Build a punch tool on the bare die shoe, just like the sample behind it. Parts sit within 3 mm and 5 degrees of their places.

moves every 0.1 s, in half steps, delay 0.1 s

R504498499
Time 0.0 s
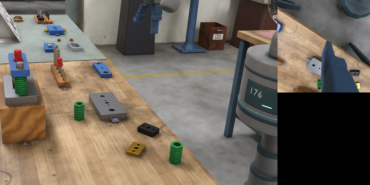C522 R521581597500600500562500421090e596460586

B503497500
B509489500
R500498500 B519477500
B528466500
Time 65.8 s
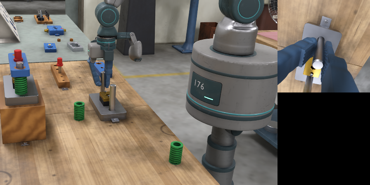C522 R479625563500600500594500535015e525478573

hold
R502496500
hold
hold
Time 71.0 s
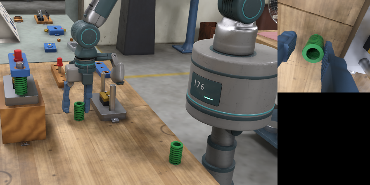C522 R466634528500600500594500535051e518495553

hold
hold
hold
hold
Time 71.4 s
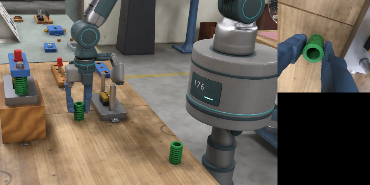C522 R466634528500600500594500535033e518495553

hold
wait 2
R504476503
R503454507
R501426525
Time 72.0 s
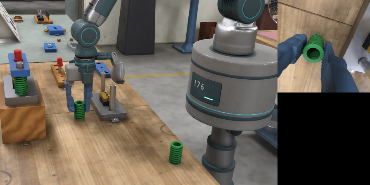C522 R466632528500600500594500535033e519494553

R505412548
R511406567
R521412580
R526422585
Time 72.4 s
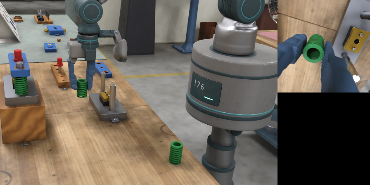C522 R467615538500600499594501535033e525482560

R529430589
R535440589
R543452582
R549474563
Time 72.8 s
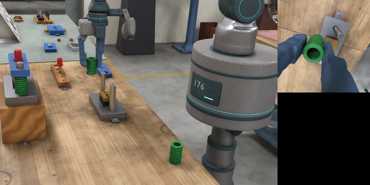C522 R473602556500600499594501535033e534469572

R549494542
R536512522
R521520508
R508516502
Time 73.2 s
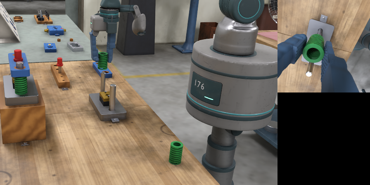C522 R481602564500600500594500535033e540464577

hold
hold
hold
hold
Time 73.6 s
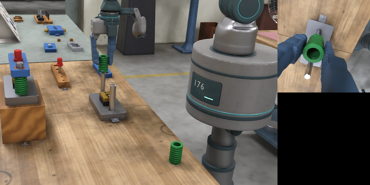C522 R482604564500600500594500535033e539465576

hold
R504500499
R504504499
R504506499
R502504500
R502504500
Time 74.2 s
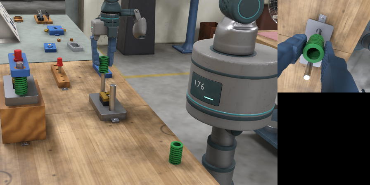C522 R482605564500600500594500535033e538466576

R502506500
R504506499
R504504499
hold
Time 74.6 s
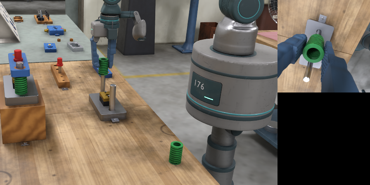C522 R482607564500600500594500535033e537467576

R502498500
hold
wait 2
R504508499
R504522499
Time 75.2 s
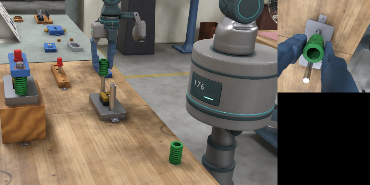C522 R482607564500600500594500535033e537467576

R504540501
R502548500
R502556500
R504556499
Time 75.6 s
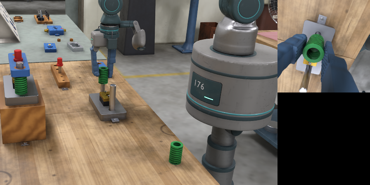C522 R482616564500600500594500535033e532471575

R504548499
R504538501
R502526500
R502518500
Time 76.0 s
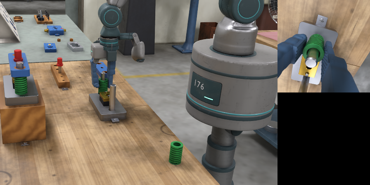C522 R482626564500600500594500535033e525478573

hold
hold
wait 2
R504500499500500500514
hold
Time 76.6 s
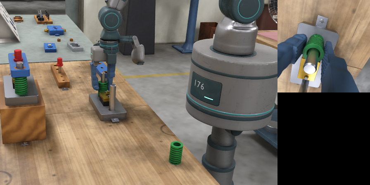C522 R482628564500600500594500535033e524479573

hold
hold
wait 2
R504494501
R506490501
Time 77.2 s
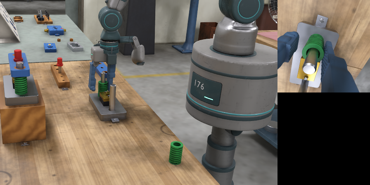C522 R482628564500600500594500535047e523479573

R506478501500500500504
R504462501
R502438500
R502414500
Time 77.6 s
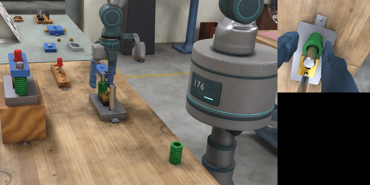C522 R482625564500600500594500535051e526477574

R505408495
R513422484
R528448461
R544468433
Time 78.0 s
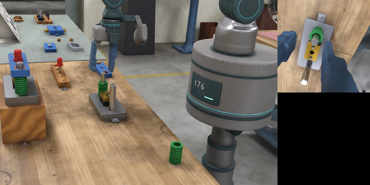C522 R483608563500600500594501535051e537467575

R558484414
R566492403
R569498400
R569502398
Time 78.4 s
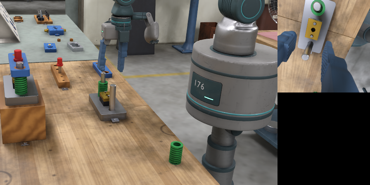C522 R493604547500600500594500535051e545463568

R569506398
R569508400
R569510400
R569512400
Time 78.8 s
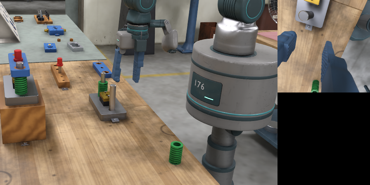C522 R507605527499600501594500535051e551463557

R567514399
R567516399
R569520400
R567520399
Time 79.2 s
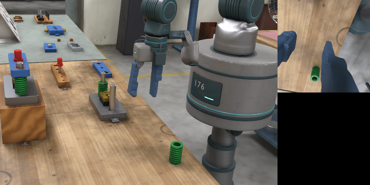C522 R520608506499600501594500535051e556466545

R567524401
R566528403
R563532411
R552536423
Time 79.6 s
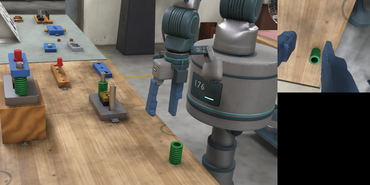C522 R533613486499600501594500535051e562472532

R538534444498500500500
R521532467
R509522487
hold
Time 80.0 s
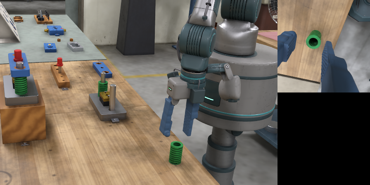C522 R541620473499600501594500535051e565479522

hold
hold
hold
hold
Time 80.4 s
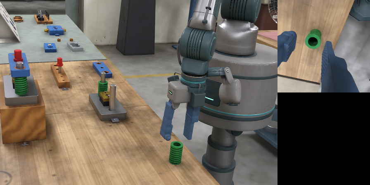C522 R542622473500600500594500535051e565480521

hold
R499498504
hold
R499498504
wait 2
R498510500
R496526499
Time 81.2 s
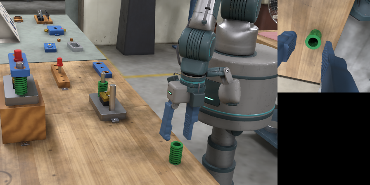C522 R541622473500600500594500535051e564480521

R496540499
R498544500
R502540502
R501530504
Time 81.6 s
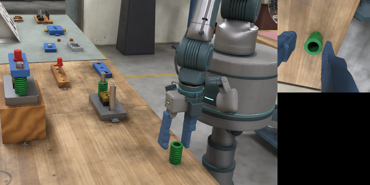C522 R541628472500600500594500535051e562485517

R497514504
R496504501
hold
R498498502
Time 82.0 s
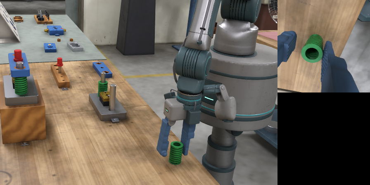C522 R540634472500600500594500535051e561488515

R500498502500500500470
hold
hold
hold
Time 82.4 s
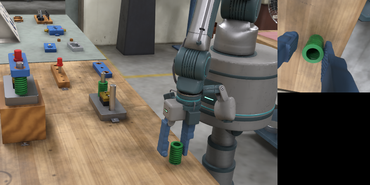C522 R540634472500600500594500535039e561488515

hold
hold
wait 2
R499478504
R494460509
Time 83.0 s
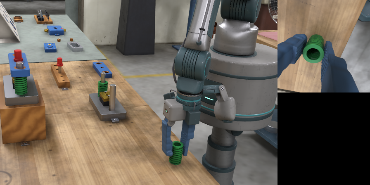C522 R540634472500600500594500535033e561488515

R480442529
R465438552
R450436567
R442440576
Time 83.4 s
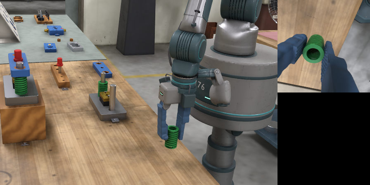C522 R535623479500600500594500535033e561481522

R439446582
R438450586
R438454586
R436456585
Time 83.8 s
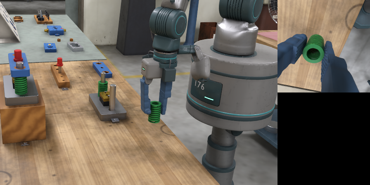C522 R523613495500600499594500535033e556472535

R436458587
R435460589
R435464589
R435468589
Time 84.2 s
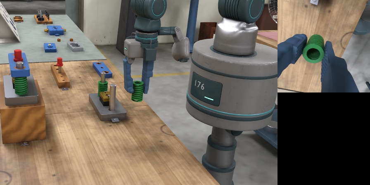C522 R510605512500600499594500535033e553466548

R433472589
R436478585
R444490575
R457502561
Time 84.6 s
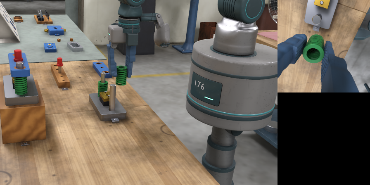C522 R497601529500600499594500535033e549463559

R474514538
R489520516
R497514504
hold
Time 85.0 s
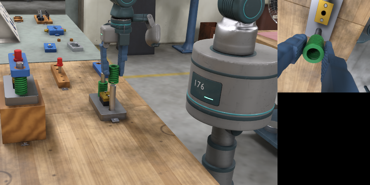C522 R492604536500600500594500535033e545465562

hold
hold
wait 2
R504498499
hold
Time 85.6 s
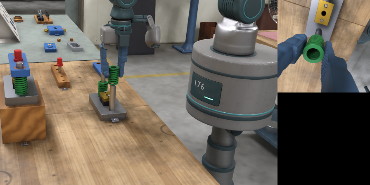C522 R492604536500600500594500535033e544465562

hold
R502496498
hold
hold
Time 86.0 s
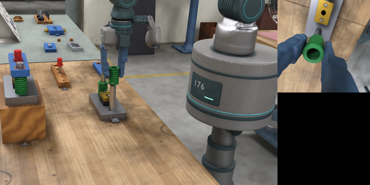C522 R492604536500600500594500535033e544465562

R502498502
R500502502
R500504502
R500506500
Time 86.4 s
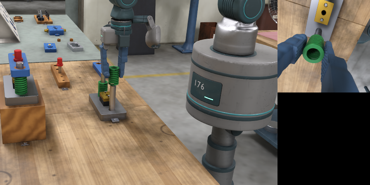C522 R492605536500600500594500535033e544465562

R502506500
R502506500
R504504501
R504506501
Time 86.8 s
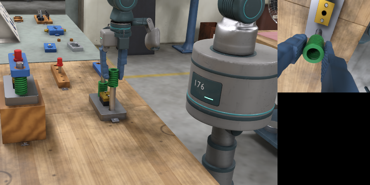C522 R492606536500600500594500535033e543466561

hold
R502500500
hold
hold
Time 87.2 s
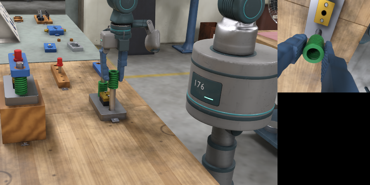C522 R492608536500600500594500535033e542467561

R502508500
R502522500
R502540500
R502550500
R504556501
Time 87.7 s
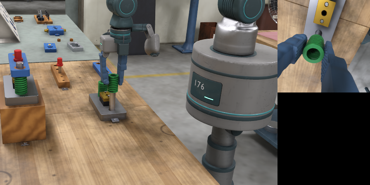C522 R492612536500600500594500535033e539470560

R504556501
R504548501
R502538500
R502526500
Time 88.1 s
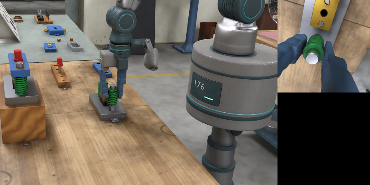C522 R492624536500600501594500535033e532476556

R504518501
hold
R502500500
R502500500
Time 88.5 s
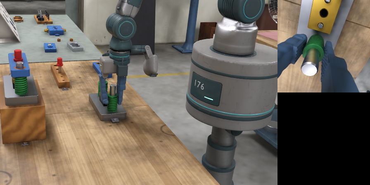C522 R492628536499600500594500535033e530479555

hold
hold
R502498500
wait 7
R502498500500500500514
hold
hold
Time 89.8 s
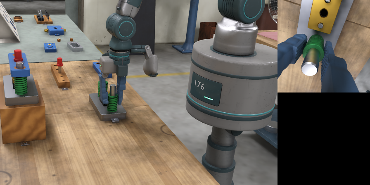C522 R492628536500600500594500535036e530479555

hold
hold
R504494501
R506488501500500500520
R506470501
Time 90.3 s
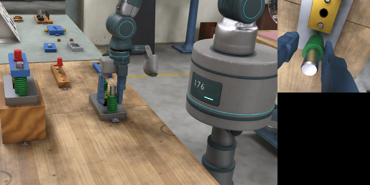C522 R492628536500600500594500535051e530479555

R504450501
R502424500
R502410502
R500416512
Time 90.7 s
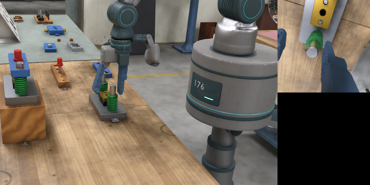C522 R493617536500600500594500535067e535473558

R498438528
R493462558
R487478587
R484490609
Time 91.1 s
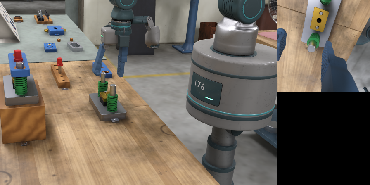C522 R492605544500600500594500535067e543465565

R485498615
R485502617500500500500
R483506617
R484510619
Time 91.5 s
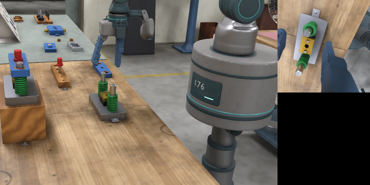C522 R488605567500600499594500535067e541464576

R485512617
R485514617
R485516617
R485518617
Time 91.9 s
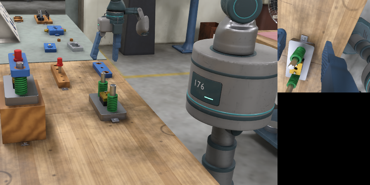C522 R485608591500600499594500535067e538465589

R485520617
R485524615
R485526615
R486528613
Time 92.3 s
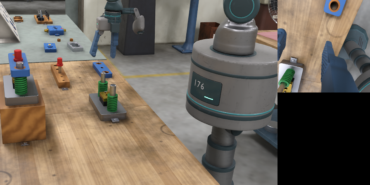C522 R481613614500600499594500535067e533470602

R486532613
R486538611
R487544606
R488548589
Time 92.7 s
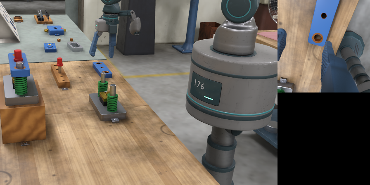C522 R478620637501600499594500535067e529477615

R490548569
R494542540
R498532518
hold
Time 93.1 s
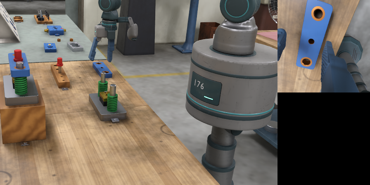C522 R476629649501600499594500535067e524486625

R504504501
hold
hold
hold
R502506500
